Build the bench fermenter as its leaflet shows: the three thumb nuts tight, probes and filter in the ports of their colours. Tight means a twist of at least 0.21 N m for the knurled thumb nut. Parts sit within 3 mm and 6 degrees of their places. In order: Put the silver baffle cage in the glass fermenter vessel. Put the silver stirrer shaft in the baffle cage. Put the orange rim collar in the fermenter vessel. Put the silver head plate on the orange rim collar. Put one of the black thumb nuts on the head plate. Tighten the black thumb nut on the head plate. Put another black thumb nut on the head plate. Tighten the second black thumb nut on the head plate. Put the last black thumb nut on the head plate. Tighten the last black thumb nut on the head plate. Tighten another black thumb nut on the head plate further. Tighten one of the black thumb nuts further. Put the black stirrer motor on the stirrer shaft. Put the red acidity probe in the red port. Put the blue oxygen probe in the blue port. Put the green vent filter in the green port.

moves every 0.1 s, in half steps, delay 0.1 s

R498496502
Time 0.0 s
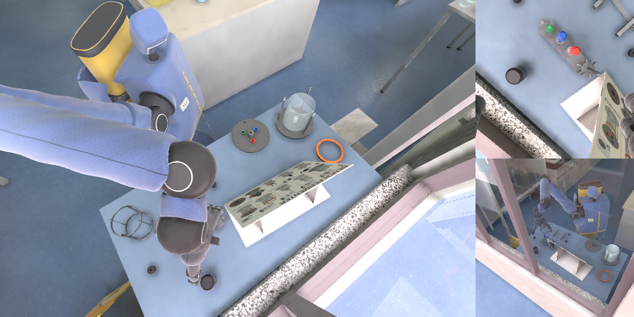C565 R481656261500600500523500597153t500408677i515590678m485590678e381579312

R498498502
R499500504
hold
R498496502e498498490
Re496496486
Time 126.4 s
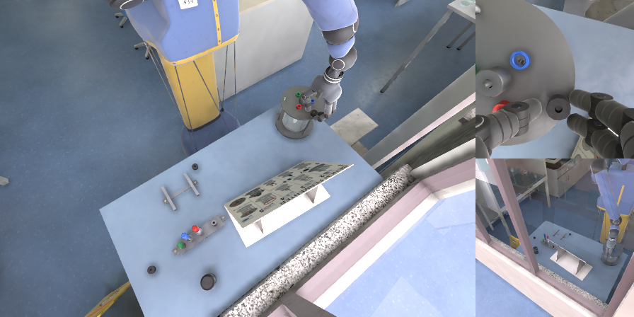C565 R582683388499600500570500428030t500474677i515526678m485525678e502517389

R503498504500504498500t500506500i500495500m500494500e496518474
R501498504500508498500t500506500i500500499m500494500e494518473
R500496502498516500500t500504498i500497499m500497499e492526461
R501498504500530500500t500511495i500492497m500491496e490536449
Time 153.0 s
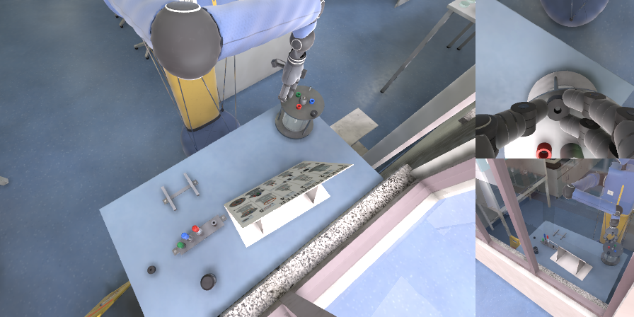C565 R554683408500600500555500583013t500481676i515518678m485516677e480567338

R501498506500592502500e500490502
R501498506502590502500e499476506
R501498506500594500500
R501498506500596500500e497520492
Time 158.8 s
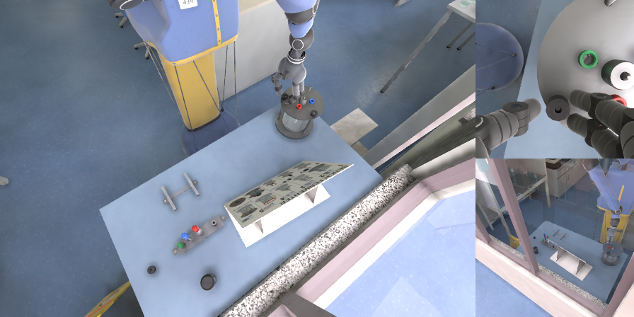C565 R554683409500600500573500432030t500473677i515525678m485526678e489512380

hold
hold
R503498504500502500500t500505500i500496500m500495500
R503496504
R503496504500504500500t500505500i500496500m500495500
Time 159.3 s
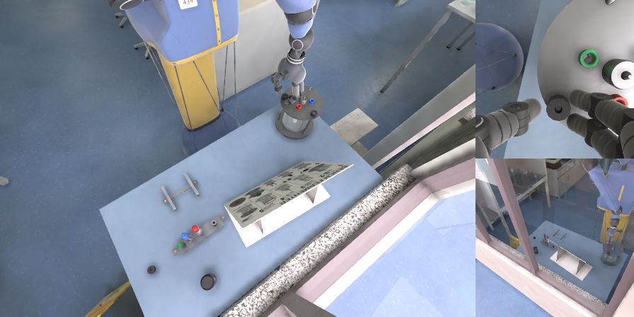C565 R554683409500600500573500431029t500474677i515525678m485525678e489513379

R501498504500508500500t500505500i500495500m500495500
R501500504500516502500t500505500m500495500
R501498504500530502500t500503499i500498499m500497499
R503498504498558500500t500510495i500493497m500491496
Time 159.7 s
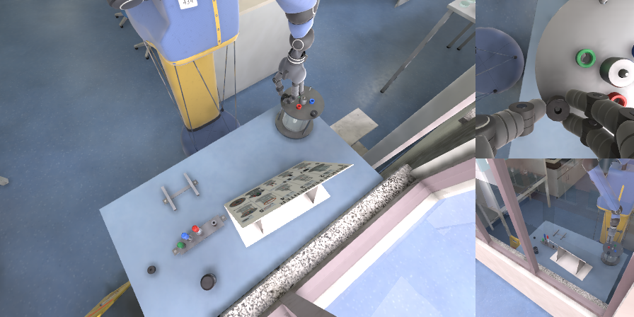C565 R554683409500600500568500426019t500479677i515521678m485520679e489513379

R503500504498584500500t500516492i500487495m500486494
R503498504500596500500t500519492i500486495m500485494e494530462
R504496501500600500500i500486495
R504498501498600500500
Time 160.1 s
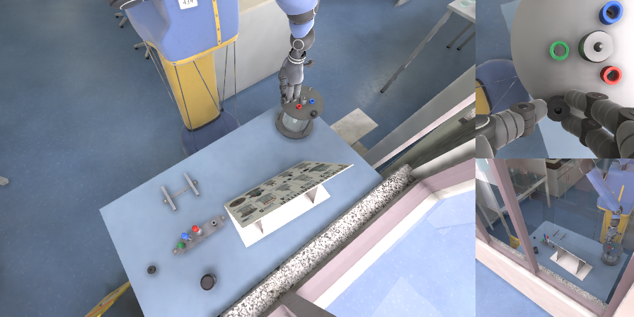C565 R554683409500600500519500402016t500481676i515520677m485518678e488518372

R504496501498598500500e493530469
R504496501500598500500
R504496499500598500500e493530469
R504496499498598502500
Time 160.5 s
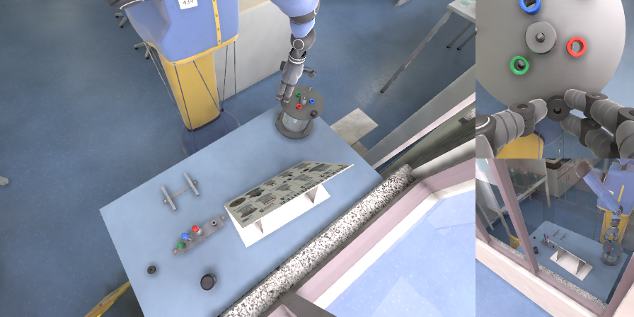C565 R555683409500600500440500420016t500480676i515520677m485518678e486526364

R502496500498598502500
R502496500500600500500e492532471
R502496498500600500500
R500496498498598500500
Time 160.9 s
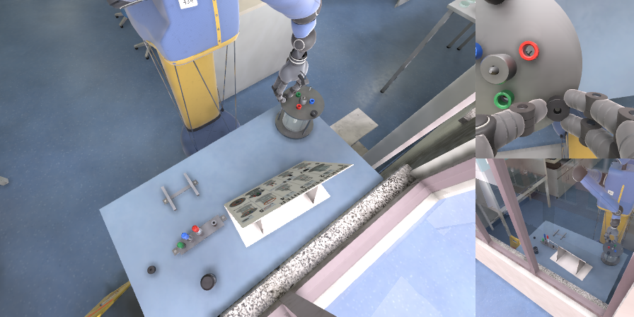C565 R555683409500600501402500481016t500480676i515520677m485518678e485532357

R500496500498598502500e494530477
R500496500498598502500
R500496500500598500500e492530477
R498496500500598500500
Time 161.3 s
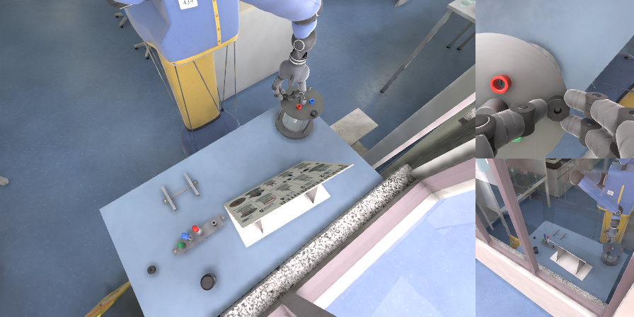C565 R555683408500600500410499544016t500481676i515520677m485518678e484537354

R498496500500598502500
R498496500498598502500e495530479
R498496502498598502500
R498496502498598500500e495526483
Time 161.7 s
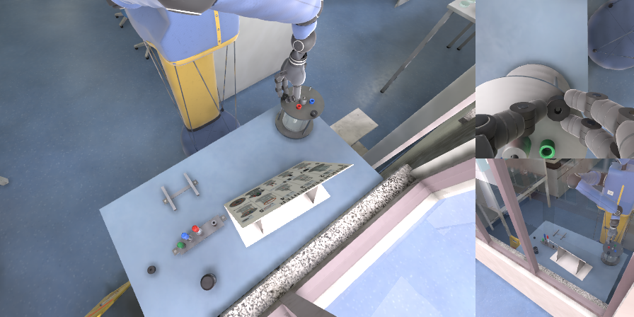C565 R555684408500600500463500593016t500481676i515520678m485518678e482544349

R496496503500598500500
R497496505500598500500e493528483
R499496504500598502500
R499496506500598502500e498528486
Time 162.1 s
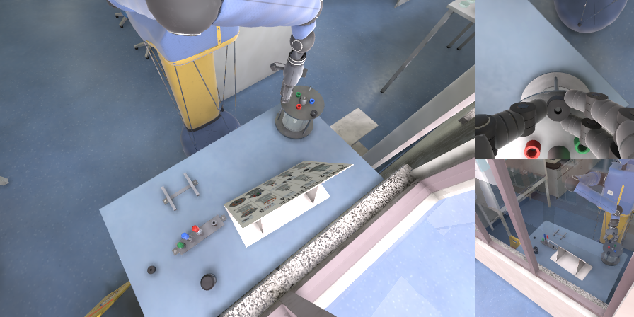C565 R554684408500600500535500594016t500481676i515520678m485518678e481550345

R499496506500598500500
R499496506500598500500e496530486
R501496506500598502500
R501494508500598502500e498526490
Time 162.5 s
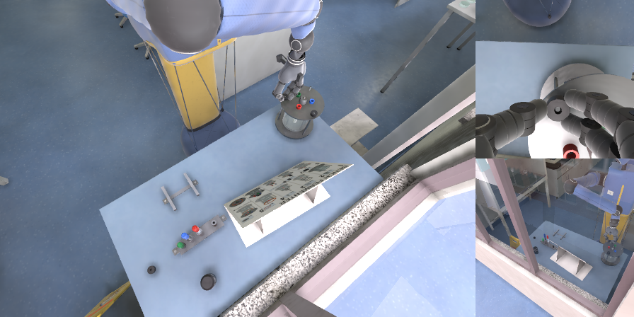C565 R554684408500600500589500546016t500481676i515520678m485518678e480556342

R503496508500596500500e499520492
R503496506500584500500
R503494506500566500500
R503496506500538500500
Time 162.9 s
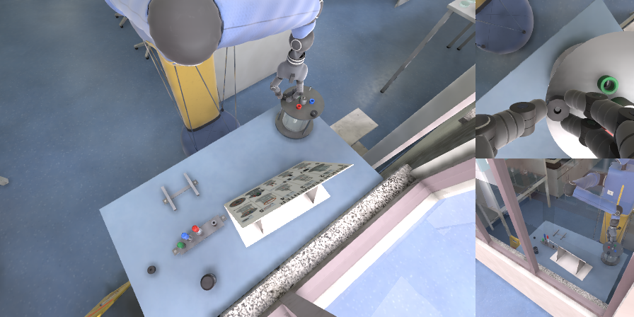C565 R553684409500600500596501473016t500481676i515520678m485518678e480562340

hold
hold
Rt500517493m500487495
R503494504500496500500t500508497i500494498m500494498
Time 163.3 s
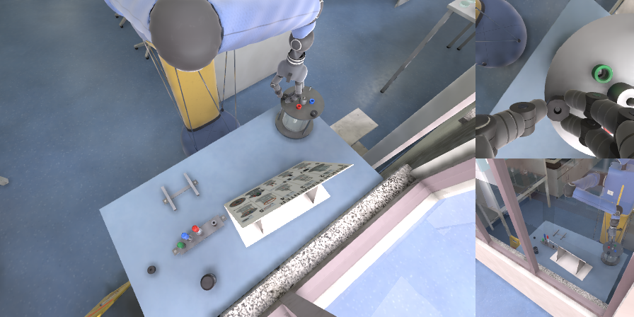C565 R553684409500600500593501462016t500481676i515520677m485518678e480563340

R503494504500494500500t500499500i500501500m500501500
R503496504500492500500t500498500i500502500m500502500
R503496504500488500500t500498500i500503500m500503500
R501496504498468500500t500497500i500504500m500504500
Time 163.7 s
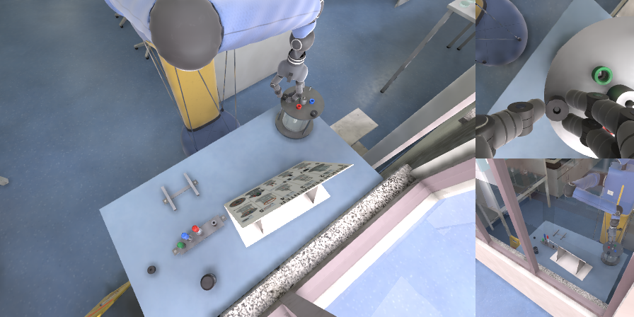C565 R554683409499600500594501466021t500478677i515522678m485520678e480562340

R500498502498444498500t500496499m500505500e499484504
R500498500500422498500t500496500
R500498500500408500500e497476507
R500498500500404500500
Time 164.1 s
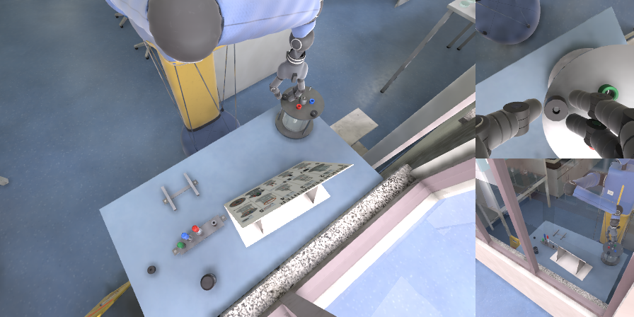C565 R554683409500600500599500512029t500473676i515525678m485525678e481559341

R502498502500404500500
R502498500500404500500e500476510
R502498502500404500500
R502498502500404500500e502474512
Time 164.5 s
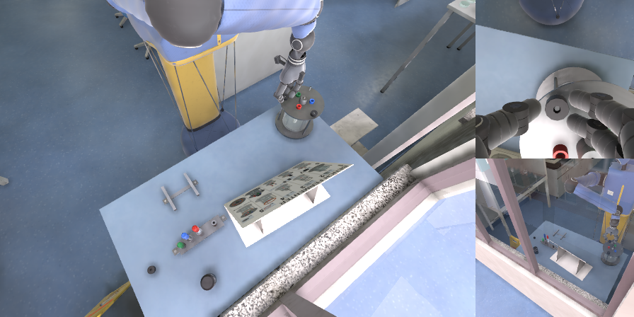C565 R554683408499600500560500580030t500473677i515525678m485525678e481552344

R502498502500402498500
R502498502500404498500e502474514
R503498504500404500500
R505496503500404500500
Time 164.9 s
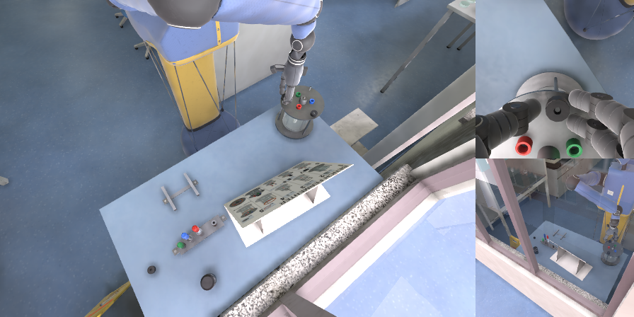C565 R555683408500600500500500600030t500473677i515525678m485525678e482547347

R503498504500404500500e504476516
R503498504500404498500
R503498506500402498500e505472519
R501498506500404500500
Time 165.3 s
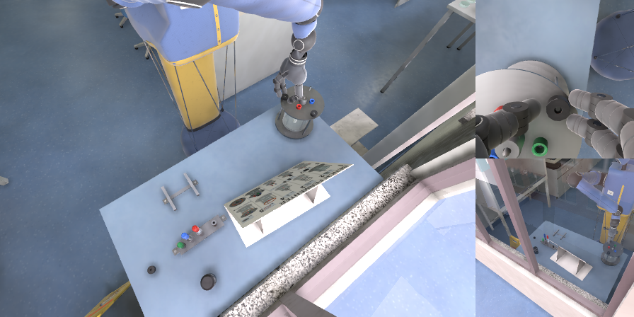C565 R555683408500600500427500569030t500473677i515525678m485525678e483540352

R501496504500404500500e505472521
R501498504500402500500
R501498506500400498500e505472521
R499500506500400500500
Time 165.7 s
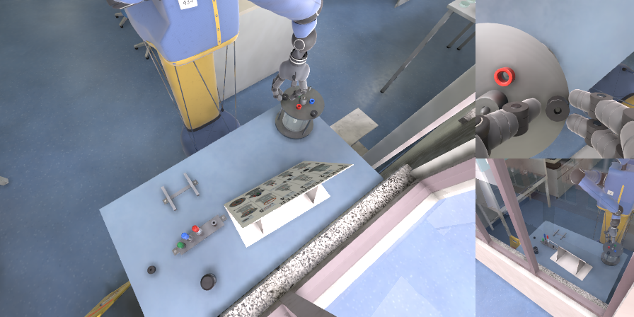C565 R555683408499600500401499512030t500473677i515525678m485525678e484535356

R499498506500398500500e506472523
R499498504502398500500
R499498504502400500500e504472526
R499498504500400498500
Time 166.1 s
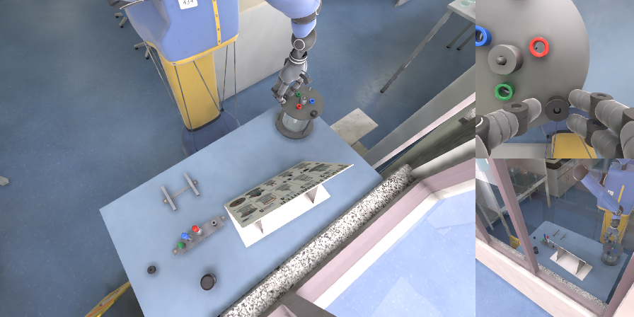C565 R555683409499600500420500440030t500473677i515525678m485525678e486529361

R499498506500398498500
R497498505500400500500e506474527
R496498503500400500500
R498496502502400500500e507472529
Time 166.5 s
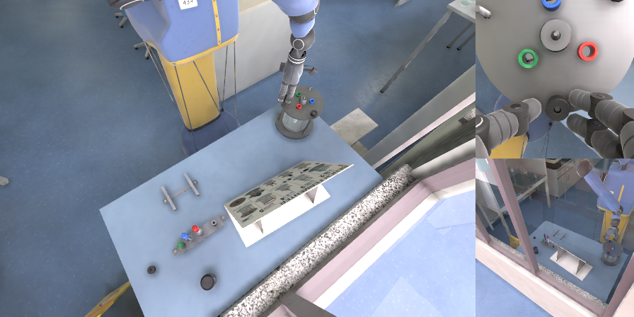C565 R555683409500600499483499402030t500473677i515525678m485525678e487522368

R498498502502400500500
R498498500500400500500
R498498502500408500500e507480529
R500496500500424500500
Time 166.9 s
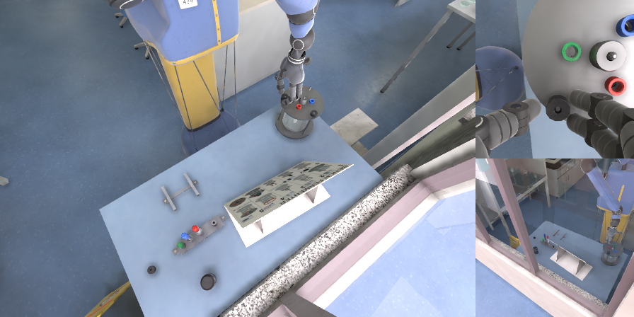C565 R554683409499600500554500416030t500473677i515525678m485525678e489516375

R498498502500452500500
R500498502500480500500
hold
hold
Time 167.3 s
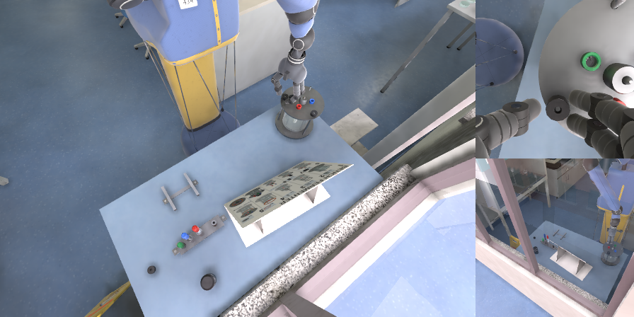C565 R554683409499600500577500436030t500473677i515525678m485525678e490513379

R499500504t500502500i500499500m500499500
R499500504500502498500t500505500i500496500m500495500
R501498504500504498500t500505500
R501498504500508500500t500505500i500496500m500495500
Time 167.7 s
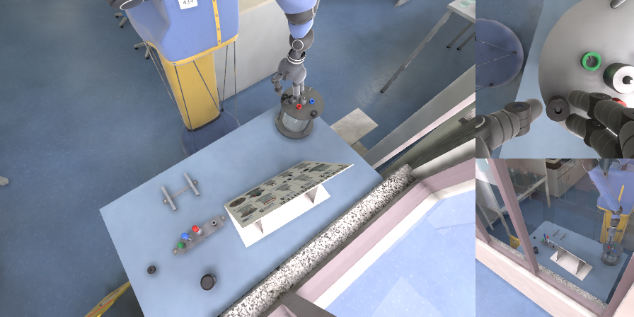C565 R554683409500600500576500435025t500476677i515523678m485523678e489513379

R501498504500518502500t500505500i500496500m500495500
R501498504500532500500t500505500i500496500m500499500e500510488
R503498504500558500500t500502500i500501500
R503498504500584500500t500507497i500496498m500495498
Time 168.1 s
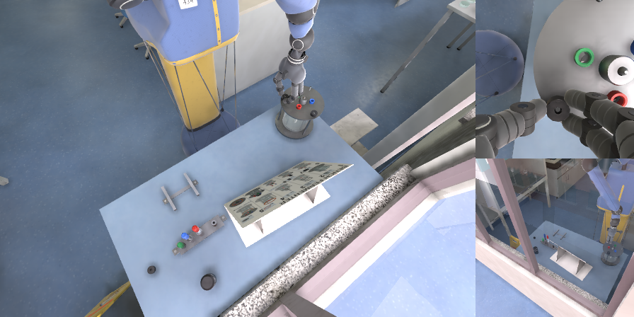C565 R554683409500600500562500422018t500480677i515520678m485520678e489514377

R503500504500598500500t500513494i500491496m500489496e495530464
R502498502500600500500t500519491i500485495m500484494
R502498502500598502500
R502498502498600502500e495532468
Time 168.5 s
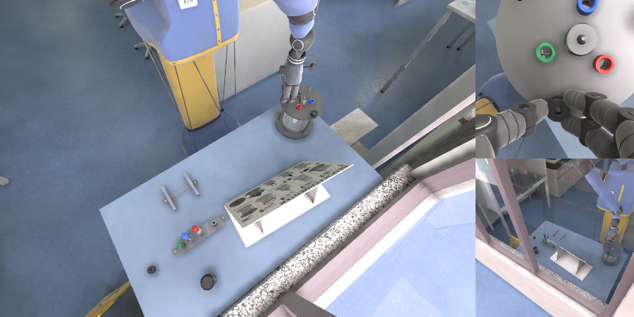C565 R555684410500600501496501400014t500482676i515519677m485518677e488519370

R502496502498600500500
R502496502498600500500e493530471
R502498500500600500500
R502496500500600502500e493530471
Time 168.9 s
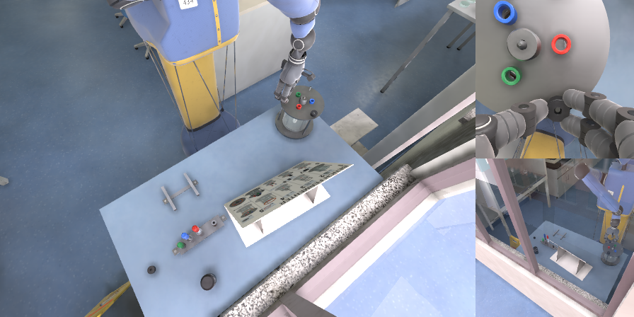C565 R555684409500600500423500437014t500482676i515518677m485518677e486528362

R502496500500600502500
R500496500498600500500
R500496500498600500500e494530473
R500496500500600500500
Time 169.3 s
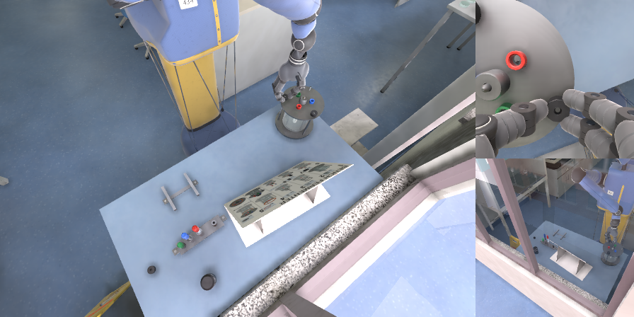C565 R555684409500600500400500497014t500482676i515518677m485518677e485533357

R500496500500598502500e492530475
R498496500500598502500
R498496502500600500500e493530479
R498496502500600500500
